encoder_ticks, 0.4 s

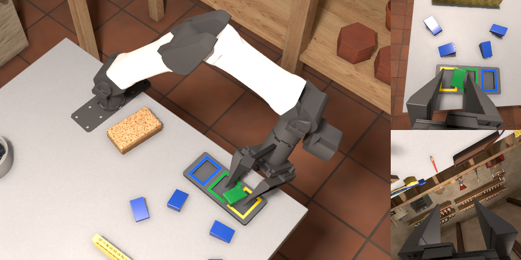R joints -21 -40 163 -18 57 7, 360 -309 944, 95 23 -23, -16 95 27, 75. L joints -20 45 72 80 57 60, 454 309 873, -5 -59 -81, -100 9 -1, 52. Camera 771 -116 1923, -39 38 -84, 71 71 -1
1813,1598,3902,1846,2696,2131,75,1825,2559,2866,2957,2699,2729,52

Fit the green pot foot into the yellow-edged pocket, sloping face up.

1813,1598,3902,1846,2696,2131,75,1835,2565,2887,2948,2722,2699,52
